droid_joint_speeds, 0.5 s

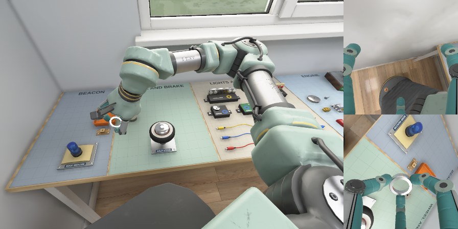R joints 95 41 -86 125 -131 87 -108, 487 -89 153, 39 31 -86, 91 -24 33, 37, tips 0 -26 146, 23 14 146, -23 13 146. L joints 153 0 20 133 -6 124 145, 45 384 410, 52 35 -78, 85 -18 49, 142, tips 0 82 147, 71 -41 147, -71 -41 147. Torso joints 246. Base. Head -33 44. Camera 93 -46 524, 61 -39 -69, -54 -84 0

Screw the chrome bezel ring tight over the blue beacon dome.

[0.19, -0.89, -0.26, -1.21, 0.51, 0.33, -0.80, 0.84, 0.000, 0.000, 0.000, 0.000, 0.000, 0.000, 0.000, 0.000, 0.000, 0.00, 0.00, 0.00, 0.00, 0.00, 0.00, 0.00, 0.00, 0.000, 0.000, 0.000, 0.000, 0.000, 0.000, 0.000, 0.000, 0.000, 0.000, 0.000, 0.000, 0.000, 0.00, 0.00]
